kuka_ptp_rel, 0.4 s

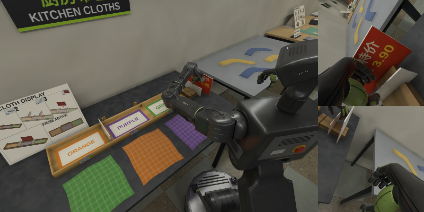R joints 102 79 -81 132 -100 76 -136, 397 -271 204, 0 1 -100, 98 19 0, 51, tips 14 14 124, 21 80 125, 4 80 125, -12 81 122, -27 83 110. L joints 75 26 -68 73 72 -54 -27, 653 78 107, 34 8 -94, -44 89 -9, 29, tips 15 -25 124, 21 -69 126, 4 -69 126, -12 -70 122, -28 -71 109. Torso joints 351. Base. Camera -306 500 764, 74 -11 -66, -16 -99 -2

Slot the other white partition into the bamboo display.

L: PTP_REL {A1 -3.40, A2 -0.07, A3 -0.44, A4 -0.58, A5 -1.65, A6 3.09, A7 -0.12}
L: GRIP(29.0)
